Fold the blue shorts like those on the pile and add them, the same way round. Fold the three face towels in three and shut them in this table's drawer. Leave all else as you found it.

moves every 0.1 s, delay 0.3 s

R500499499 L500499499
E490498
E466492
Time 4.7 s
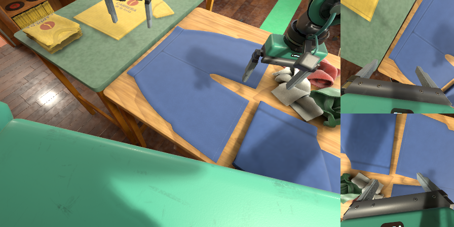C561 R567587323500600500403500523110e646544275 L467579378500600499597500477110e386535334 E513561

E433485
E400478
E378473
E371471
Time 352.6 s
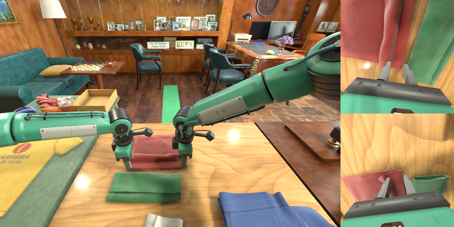C532 R511629362500600507504507400036e577520320 L457631358500600507504507400036e377555311 E500532

R501505499 L501505499
L501502499
R501500499500500500497 L501500499500500500497
L500499499500500500508
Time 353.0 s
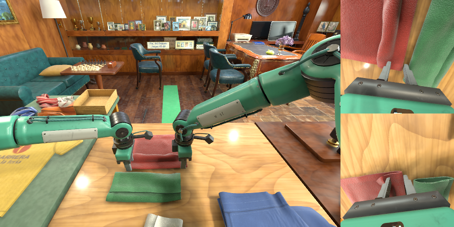C532 R511632362500600507504507400036e577522321 L457634358500600507504507400036e378557311 E500532

hold
hold
hold
hold
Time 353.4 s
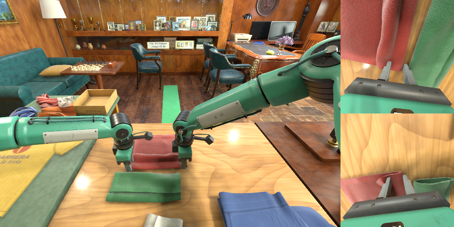C532 R511633362500600507504507400033e577522321 L457634358500600507504507400034e378557311 E500532

R500499499500500500503 L501499499
R500500499 L501500499
R501502499 L501502500
R501503499500500500497 L500503500
R501502499 L500502499
R500501499 L500502499
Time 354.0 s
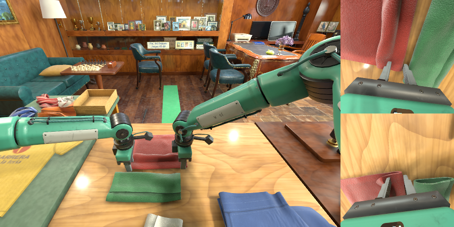C532 R511633362500600507504507400036e576522321 L457635358500600507504507400034e378558311 E500532

R500502499 L501502499
L501502499
L500502499
R501501499
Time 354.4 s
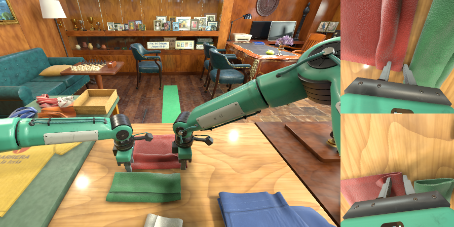C532 R511634362500600507504507400033e576523322 L457636358500600507504507400034e378558311 E500532

R501501499500500500496 L500502499500500500496
R500501498 L500502498
R500502496500500500496 L500502496499500500496
R501502495 L500502495
R501502495500500500496 L501503495500500501496
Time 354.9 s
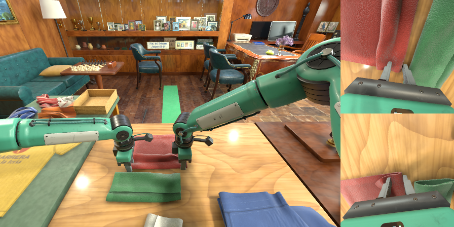C532 R511634362500600507504507400030e576523322 L457636358500600508505508400031e378559311 E500532

R501502496 L501503495
R501502495499500500496 L500503495499500500496
R501502495 L500503495
R500502495499500500496 L500503495499500500496
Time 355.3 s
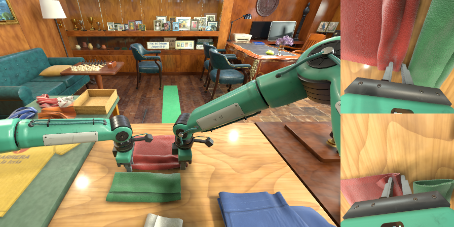C532 R511635361500600508504508400023e576522321 L457636357500600509504509400024e378558311 E500532

R500502495 L500503495
R501503495499500500496 L500503494499500500496
R501503495 L500503494
R501502495499500500497 L500503495499500500496
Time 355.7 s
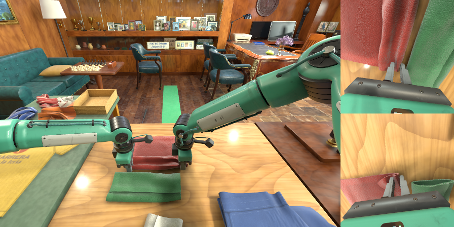C532 R511634360500600507504507400016e576522321 L457636356500600509505508400017e377559311 E500532

hold
R501503498500500500497 L500503498499500501497
hold
R501502498499500500497
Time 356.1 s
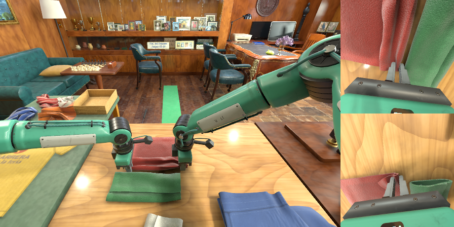C532 R511634359500600507504507400013e576522321 L457636355500600509505508400012e376559310 E500532

L500502498
L500502498499500500497
hold
hold
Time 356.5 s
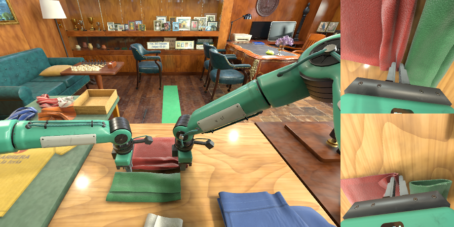C532 R511634359500600507504507400011e576522321 L457636355500600508505508400010e377558310 E500532

hold
R501497498 L501498498
R502492498 L501493499498500500500
R502485499 L501485500
R501479501 L501479502
R500477504 L500477504
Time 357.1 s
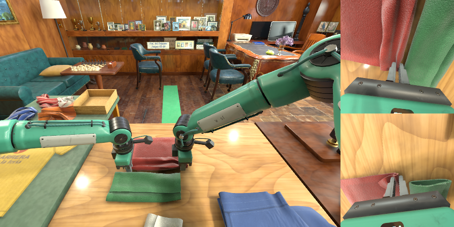C532 R511634358500600507504507400011e577521320 L457635354500600508504508400009e377558310 E500532

R501478508 L500479507
R501480511 L500480510
R501481512 L500480511e506489503
R501481512 L500481511
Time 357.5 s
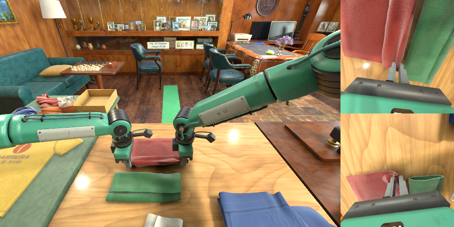C532 R511625360500600507504507400011e579517318 L457627356500600507504507400009e377555310 E500532

R500481513 L500481512
R500482514 L500482512
R501483514 L500482513
R501483515 L500482514
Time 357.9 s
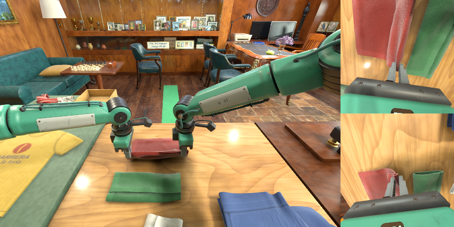C532 R511616366500600507504507400011e580516317 L457618362500600506504506400009e378551311 E500532

R501484515 L500483514
R501488512 L500487512
R501491508 L500491509
R500495504 L500495504
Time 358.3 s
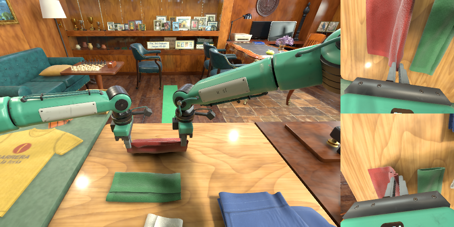C532 R511610372500600507504507400011e580516317 L457612367500600506504506400009e381548312 E500532

hold
hold
hold
hold
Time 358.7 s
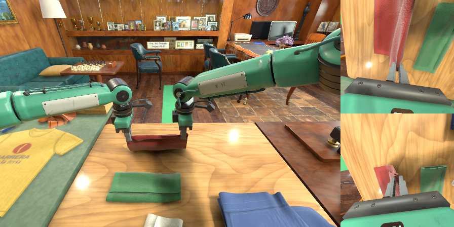C532 R511607375500600506504506400011e579516317 L457609371500600506504506400009e382547312 E500532

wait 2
R501498500502500500500 L500498501503500501500
R501497502504500500500 L500497503507500501500
R501496504507499500500 L500496505512500500500
R501496505510499500500 L500496506516500500500e492497494
R501496505510500500500 L500496507517500501500e493494494
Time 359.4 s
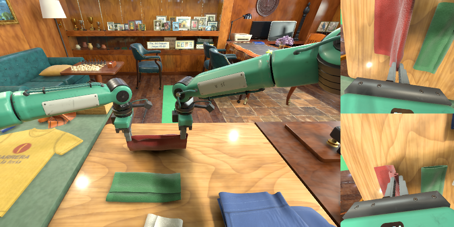C532 R511607375500600508504508400011e579515317 L457609371499600509504509401009e381547312 E500532

R501496506510500500500 L501496507517500501500
R501498507510500500497 L501497507517500500500
R501498506511500500500 L500497507518500500500
R501498505511500500500e498496498 L499498506518500500500
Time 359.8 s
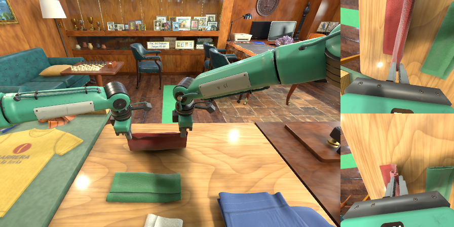C532 R511606378500598521505521402011e579511315 L457608375499595531504531405008e378545309 E500532

R501497505510500500500e503502501 L500498506517500500500
R501499506510500500500e506507503 L501498506517500501500
R501500506511500500500e507508504 L501499506517500501500
R501500505511500500500e511514506 L500500506518501500500
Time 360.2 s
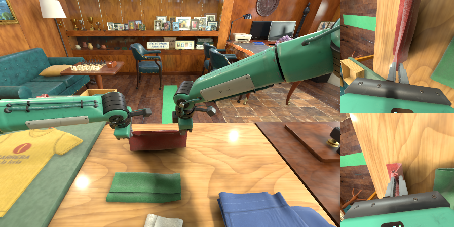C532 R511605381500593536505536407010e579509313 L457607378499584555504555416008e375547307 E500532

R499500503510499500500e530540515 L500499506517500500500
R498502502508499500500e540566522 L500500504514500500500
R503500505506501500500e537571519 L502500503510500501500
R504498504504501500500e521546510 L501500501506500500500
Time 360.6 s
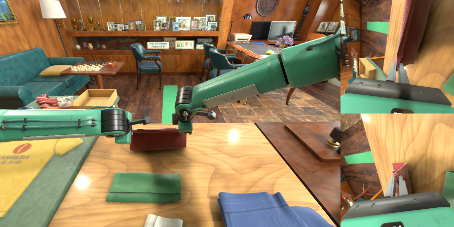C532 R511605384499587550505550413010e586517317 L457607381500567574504574433008e373551306 E500532

Re507518503
R500498498501500500500 L499498498501500500500
hold
hold
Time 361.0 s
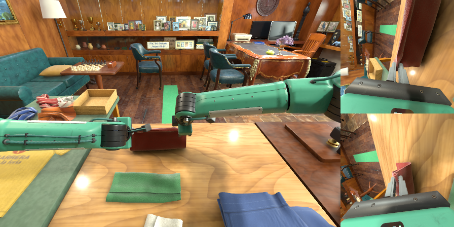C532 R511605385499583556505556417010e595536321 L457607382500558582504582442008e372553306 E500532

hold
hold
L500498499
hold
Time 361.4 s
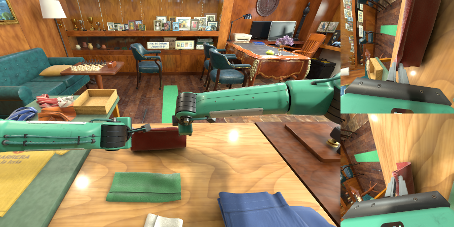C532 R511605385499583556505556417010e596536321 L457607382499558582504582442008e372553306 E500532

R501498500 L500497500499500500500
R501495503498500500500 L500495503496500500500
R501491506496500500500 L500491506493500500500
R501487509495501500500 L500487509490499500500
R501486511494501500500 L500485510487499500500
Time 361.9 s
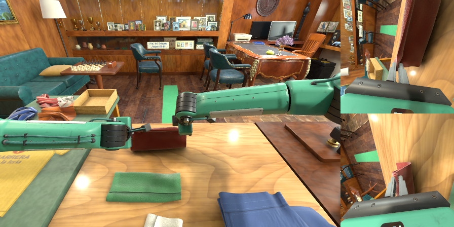C532 R511604386499584555505555416010e596536321 L457606383500560580504580440008e373552306 E500532

R501485512493500500500 L500484511485500500500
R501486513492500500500 L500484511485500500500
R501487513492500500500 L499486511485500500500e515486508
R501488513492501500500 L500487512484500500500
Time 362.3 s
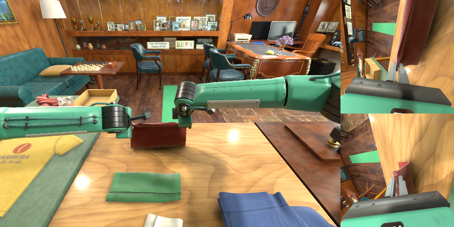C532 R511600390500588548504548412010e593535322 L457602387499572570504570429008e376546308 E500532

R501489513492501500500 L500489512484500500500
R501491513492500500500 L500490512485500500500
R501492515493500500500 L500491514488500500500
R501492517495500500500 L500492516490499500500
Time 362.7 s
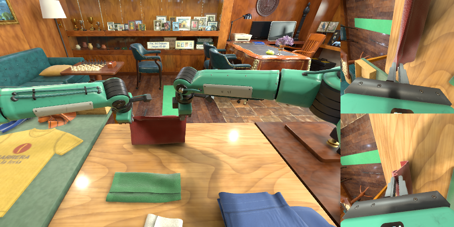C532 R511594397499594535504535406010e588536324 L456596393499587549504549413008e382541311 E500532

R501492517496500499500 L500493517490499500500
R501494517496501499500 L500493518491500501500
R501494517496501500500 L500494518491500501500
R501495516495500500500 L500495516489500500500
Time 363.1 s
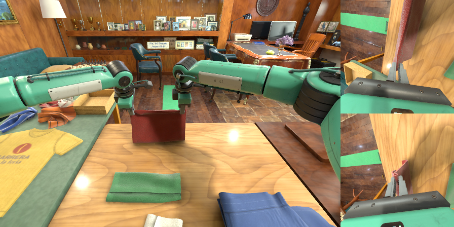C532 R511591404500596527504527404010e581537326 L456593400500594533505533406008e391541316 E500532

R501496511494500500500 L500497510487500500500e534502514
R501502502494500500500 L500501502487500500500e529503511
R501509492494500499500 L501508492489500500500
R501515485494500499500 L501515485491500501500
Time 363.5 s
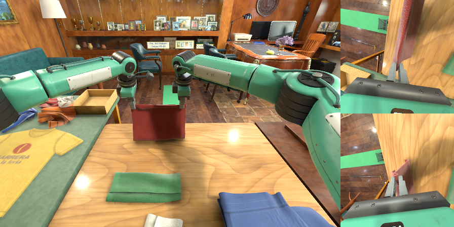C532 R511589411499598519504519402010e571540328 L456591407500599516504516401008e403541322 E500532

R500517483495500500500 L499517482492500501500
R501516483495500500500 L499516482494499500500
R502515482495500500500 L500515482496499500500
R501514481495500500500 L500514482497500500500
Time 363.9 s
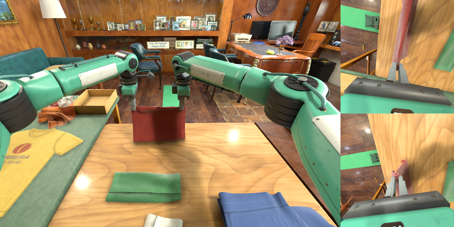C532 R511594407500599511504511401009e571543328 L457596403500600503504503400008e405544323 E500532

R501513480495500500500 L500514481497500500500
R501513481495500500500 L500513481497500500500e493504498
R501513481496500500500 L500513481497500500500
R501514481496500500500 L500513481
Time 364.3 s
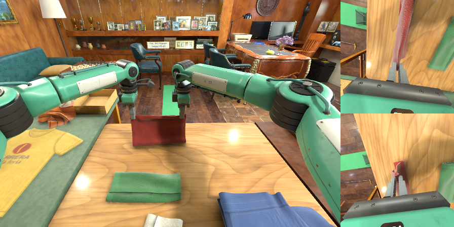C532 R511602399500600503504503400009e575545328 L456604395500600497504497400008e400548322 E500532

R501514482 L501514482
R500514482 L500514482
R500513482499500500500 L500514482
R501513482 L500514482
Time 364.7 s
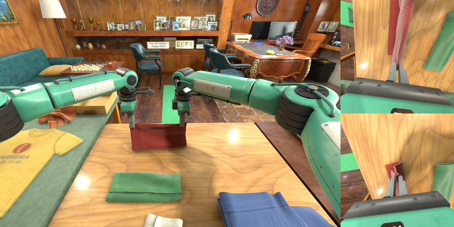C532 R511608391500600498504498400009e580548328 L457610387500600494504494400008e395549320 E500532

R501513482 L500514482501500501500
R501514482e507503499 L500513483
R501514482 L500513483501500500500
R500514483 L500515483
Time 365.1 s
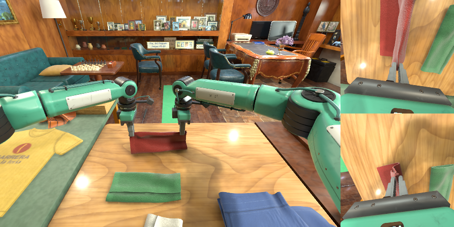C532 R511614384500600497504497400009e585549327 L457616380500600495504495400008e390552318 E500532

R500515483501500500500 L500516483501500500500e492506496
R501515484 L500515484502500500500e493502496
R501514484502500500500 L500514484503500500500e493503496
R501515484503500500500 L500515484503500500500e494507497
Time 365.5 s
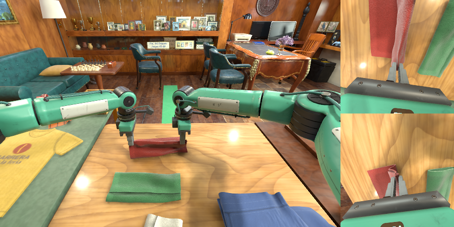C532 R511622377500600498504498400009e588551327 L457623373500600497504497400008e386554316 E500532

R501515485503500500500 L500515485503500500500
R500515486502500500500 L500514487
R500512489502500500500 L500511490502500500500
R501507493 L500508493
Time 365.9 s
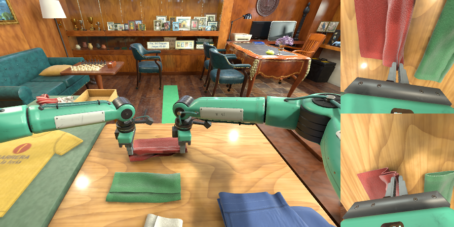C532 R511628372499600501504501400009e592553326 L457629368500600501504501400008e382556314 E500532

L500503496
hold
hold
hold
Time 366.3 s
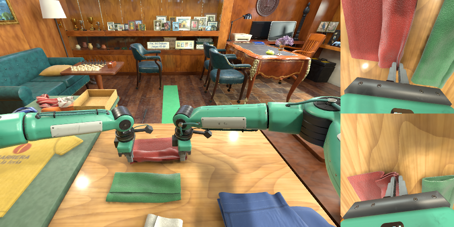C532 R511632368499600504504504400009e593554326 L457634364500600504504504400008e380558313 E500532

R501494500501500499500 L500495500
R501488502 L500489501501500501500
R501480505 L501481503
R501476507501500500500 L501476506
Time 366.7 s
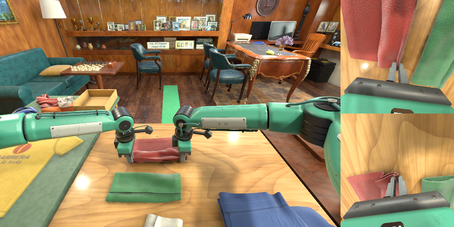C532 R511631368500600504504504400009e593553326 L457633364500600503504503400008e380557313 E500532

R501474508 L501475508501500500500
R501475509501500499500 L501475508
R501475510502500499500 L500475509502500500500e504488501
R500475512503500500500 L500475511503500501500
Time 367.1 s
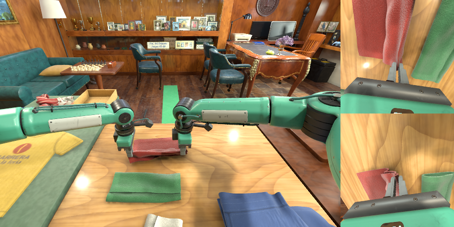C532 R511622371500600505504505400009e593549325 L457624367500600505504505400007e381554313 E500532

R500476512503500500500 L501475512504500501500
R501476513503500500500 L501476512504500500500
R500476514504500500500 L500476513503500500500
R500477514504500500500 L500477514503500500500
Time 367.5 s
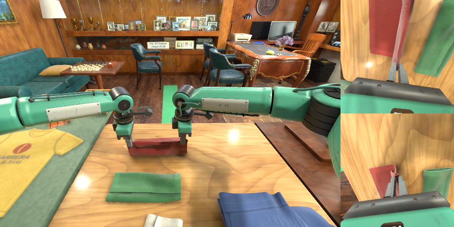C532 R511611377501600509504509400009e591544325 L457613373499600509504509401007e382549313 E500532

R501478515503500500497 L500477515503500500500
R501478516503500500500 L501477516503500500500e509490503
R501479516503500500500 L501478517503500500500e510491504
R501480517503500500500 L500480517504500501500e510492504
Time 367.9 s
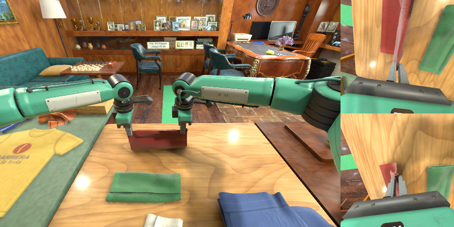C532 R511601384500599513504513401008e589540324 L457603379500599513504513401007e384545313 E500532

R500481519504500500500 L500481519504500501500
R500483521504500500500 L500483520503500500500
R501484522504500500500 L500484522503500500500
R501486522504500499500 L500486523504500500500
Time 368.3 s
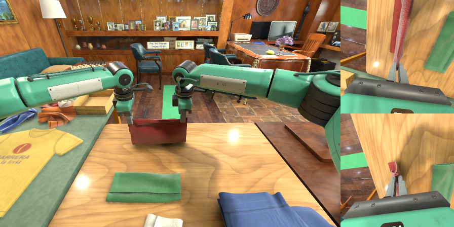C532 R511593392500598518504518402008e586538325 L457595388499598517504517402007e388541315 E500532

R501487522504500499500 L501486523504500500500
R500488522503500500500 L500487523504500500500
R500489523503500500500 L500489524e518496507
R501491523504500500500 L500490524503500501500
